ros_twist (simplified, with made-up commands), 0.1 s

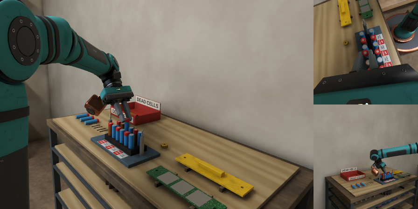R 569 -65 113, -43 -50 -75, -75 66 -1, 17. Base. Camera -169 -297 377, 95 16 -26, 18 -98 5

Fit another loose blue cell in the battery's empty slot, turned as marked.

twist: {linear: {x: 0.000, y: 0.000, z: -0.032}, angular: {x: 0.00, y: 0.00, z: 0.00}}
gripper: {position: 0.007}
cmd_vel: {linear: {x: 0.000, y: 0.000}, angular: {z: 0.00}}
